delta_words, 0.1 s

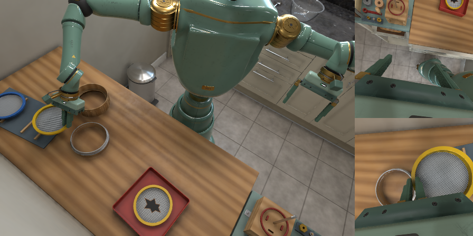R -356 791 461, -19 87 -45, -92 0 38, 9. L 508 570 449, -23 92 -32, -79 1 61, 110. Base. Camera 891, 10 83 55, 99 -12 0

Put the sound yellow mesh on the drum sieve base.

R right 56 down 3 away 2 ccw 13 tipright 1 close 9 L up 1 tipaway 0
